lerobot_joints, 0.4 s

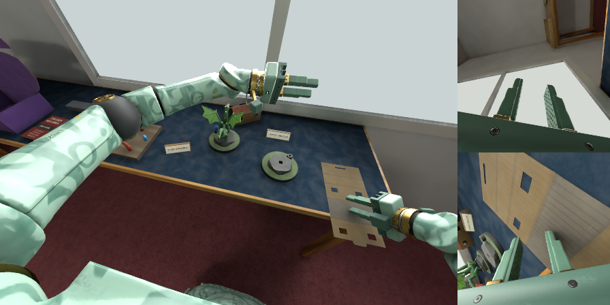R joints 5 41 0 110 -137 70 38, 489 -310 29, 53 44 -72, -54 -47 -69, 34. L joints 87 18 -78 66 -29 45 145, 627 -82 319, 9 -100 -1, 42 5 -91, 32. Torso joints 253. Base. Camera 177 20 548, 62 16 -77, 25 -97 0
{"right_j1.pos": 4.6, "right_j2.pos": 41.0, "right_j3.pos": 0.4, "right_j4.pos": 109.7, "right_j5.pos": -136.5, "right_j6.pos": 70.0, "right_j7.pos": 38.1, "right_grip.pos": 31, "left_j1.pos": 87.1, "left_j2.pos": 18.5, "left_j3.pos": -78.4, "left_j4.pos": 66.1, "left_j5.pos": -28.9, "left_j6.pos": 45.1, "left_j7.pos": 145.3, "left_grip.pos": 29, "t1.pos": 253.2, "forward.pos": 0.0, "left.pos": 0.0, "turn_left.pos": 0.0}

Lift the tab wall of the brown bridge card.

{"right_j1.pos": -9.6, "right_j2.pos": 36.7, "right_j3.pos": 18.1, "right_j4.pos": 106.8, "right_j5.pos": -107.9, "right_j6.pos": 66.0, "right_j7.pos": 10.4, "right_grip.pos": 31, "left_j1.pos": 87.1, "left_j2.pos": 18.4, "left_j3.pos": -78.5, "left_j4.pos": 66.0, "left_j5.pos": -28.9, "left_j6.pos": 45.0, "left_j7.pos": 145.3, "left_grip.pos": 29, "t1.pos": 253.4, "forward.pos": -0.1, "left.pos": 0.0, "turn_left.pos": 0.0}
